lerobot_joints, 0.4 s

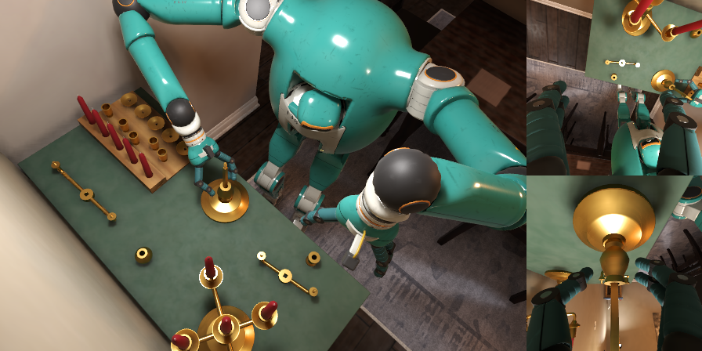R joints 66 80 -78 128 -97 27 69, 373 -132 97, 16 64 -75, -98 21 -3, 59, tips 0 -39 145, 12 37 147, -12 38 147. L joints 114 62 -59 84 -74 115 -37, 489 208 442, 0 0 -100, 0 -100 0, 126, tips 0 75 145, 12 -74 147, -12 -74 147. Torso joints 457. Base. Camera 746 138 1014, -44 -17 -88, -52 85 10
{"right_j1.pos": 66.0, "right_j2.pos": 80.2, "right_j3.pos": -77.9, "right_j4.pos": 127.7, "right_j5.pos": -97.3, "right_j6.pos": 27.4, "right_j7.pos": 68.9, "right_grip.pos": 47, "right_thumb_x.pos": 0.0, "right_thumb_y.pos": -39.0, "right_thumb_z.pos": 145.4, "right_index_x.pos": 11.5, "right_index_y.pos": 37.4, "right_index_z.pos": 146.9, "right_middle_x.pos": -11.5, "right_middle_y.pos": 37.8, "right_middle_z.pos": 146.6, "left_j1.pos": 113.5, "left_j2.pos": 62.5, "left_j3.pos": -59.4, "left_j4.pos": 84.0, "left_j5.pos": -73.5, "left_j6.pos": 115.0, "left_j7.pos": -37.1, "left_grip.pos": 100, "left_thumb_x.pos": 0.0, "left_thumb_y.pos": 75.1, "left_thumb_z.pos": 145.4, "left_index_x.pos": 11.5, "left_index_y.pos": -74.1, "left_index_z.pos": 146.5, "left_middle_x.pos": -11.5, "left_middle_y.pos": -74.1, "left_middle_z.pos": 146.5, "t1.pos": 457.3, "forward.pos": 0.0, "left.pos": 0.0, "turn_left.pos": 0.0}

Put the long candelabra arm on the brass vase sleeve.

{"right_j1.pos": 70.8, "right_j2.pos": 79.4, "right_j3.pos": -75.4, "right_j4.pos": 121.8, "right_j5.pos": -74.6, "right_j6.pos": 39.9, "right_j7.pos": 42.0, "right_grip.pos": 48, "right_thumb_x.pos": 0.0, "right_thumb_y.pos": -39.2, "right_thumb_z.pos": 145.4, "right_index_x.pos": 11.5, "right_index_y.pos": 37.7, "right_index_z.pos": 146.9, "right_middle_x.pos": -11.5, "right_middle_y.pos": 38.1, "right_middle_z.pos": 146.6, "left_j1.pos": 113.5, "left_j2.pos": 62.5, "left_j3.pos": -59.4, "left_j4.pos": 84.0, "left_j5.pos": -73.5, "left_j6.pos": 115.0, "left_j7.pos": -37.1, "left_grip.pos": 100, "left_thumb_x.pos": 0.0, "left_thumb_y.pos": 75.2, "left_thumb_z.pos": 145.4, "left_index_x.pos": 11.5, "left_index_y.pos": -74.1, "left_index_z.pos": 146.5, "left_middle_x.pos": -11.5, "left_middle_y.pos": -74.1, "left_middle_z.pos": 146.5, "t1.pos": 457.2, "forward.pos": 0.1, "left.pos": -0.1, "turn_left.pos": 0.0}
